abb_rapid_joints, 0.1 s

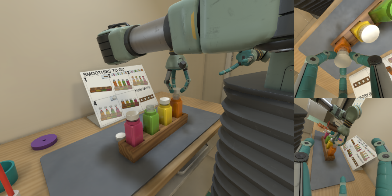R joints -49 114 18 110 10 65 119, 424 -223 288, 15 99 -8, 99 -15 1, 142, tips 0 -82 147, 71 41 147, -71 41 147. L joints 85 24 -78 106 -136 126 135, 459 69 181, 0 0 -100, -14 99 0, 34, tips 0 25 146, 22 -13 146, -21 -12 146. Torso joints 369. Base. Camera -33 446 346, 86 -40 -31, -44 -90 -5
T_ROB_R: MoveAbsJ [-49.3,113.8,18.0,109.6,10.2,64.7,119.4], vmax, fine, tool0;
T_ROB_R: g_MoveTo 142.1;
T_ROB_R: Set_thumb [0.0,-81.8,146.7];
T_ROB_R: Set_index [70.7,40.8,146.7];
T_ROB_R: Set_middle [-70.7,40.8,146.7];
T_ROB_L: MoveAbsJ [84.6,23.8,-77.7,106.3,-136.4,125.6,135.3], vmax, fine, tool0;
T_ROB_L: g_MoveTo 33.7;
T_ROB_L: Set_thumb [0.0,24.6,145.9];
T_ROB_L: Set_index [22.1,-12.6,145.6];
T_ROB_L: Set_middle [-21.4,-12.2,145.8];
Set_torso [368.7];
Set_base [0.0,0.0,0.0];

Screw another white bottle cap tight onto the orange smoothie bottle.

T_ROB_L: MoveAbsJ [84.1,23.7,-77.8,105.9,-136.7,125.2,135.1], vmax, fine, tool0;
T_ROB_L: g_MoveTo 19.3;
T_ROB_L: Set_thumb [0.0,3.4,135.8];
T_ROB_L: Set_index [-4.0,3.1,128.8];
T_ROB_L: Set_middle [5.5,2.0,129.8];
Set_base [0.0,0.1,0.0];
